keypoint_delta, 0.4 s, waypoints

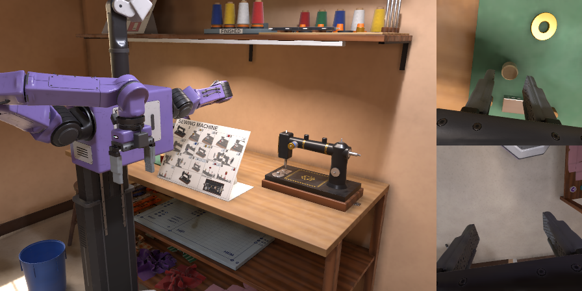R -219 347 900, 0 100 0, 63 0 78, 94. L -182 580 1918, 0 100 0, -78 0 63, 43. Base. Camera 1445, 0 29 96, 100 -1 0

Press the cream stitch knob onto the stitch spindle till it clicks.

R500500500 L500519500500500500501500501 B500500500
